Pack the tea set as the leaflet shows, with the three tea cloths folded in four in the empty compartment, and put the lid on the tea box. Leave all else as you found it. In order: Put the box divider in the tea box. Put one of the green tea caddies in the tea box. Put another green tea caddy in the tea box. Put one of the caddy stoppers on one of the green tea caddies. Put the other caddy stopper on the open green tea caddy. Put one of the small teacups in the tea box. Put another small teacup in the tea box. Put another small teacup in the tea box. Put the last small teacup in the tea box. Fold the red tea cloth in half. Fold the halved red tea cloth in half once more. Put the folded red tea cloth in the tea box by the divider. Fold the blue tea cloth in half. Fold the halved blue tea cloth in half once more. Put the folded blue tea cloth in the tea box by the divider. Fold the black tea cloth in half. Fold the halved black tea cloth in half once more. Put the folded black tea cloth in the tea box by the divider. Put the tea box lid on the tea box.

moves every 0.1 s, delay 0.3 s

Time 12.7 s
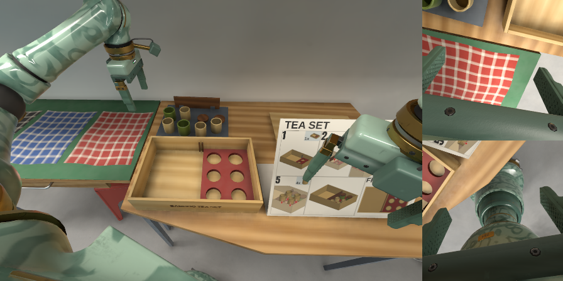C548 R557568278500600500580500440110e620517244 L445581365500600501496501400110e399550317 E525548

B525518466
B523517468
B521515472
B517513477
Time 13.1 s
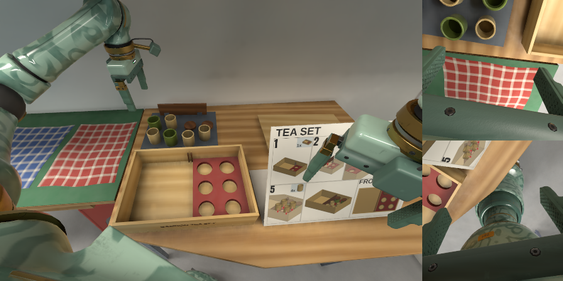C548 R557568278500600500580500440110e620517243 L445581365500600500496500400110e399550318 E525548

B512510483
B507506490
hold
hold
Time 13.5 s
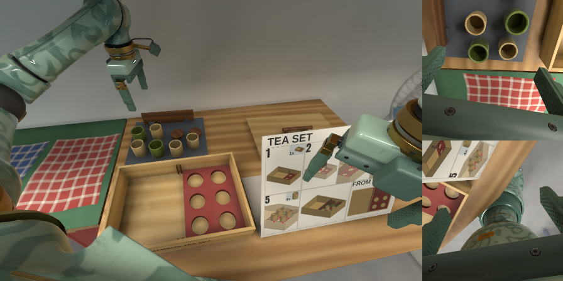C548 R557568278500600500580500440110e620517243 L445581365500600500496500400110e398550316 E525548

hold
hold
hold
L500503503500499500496
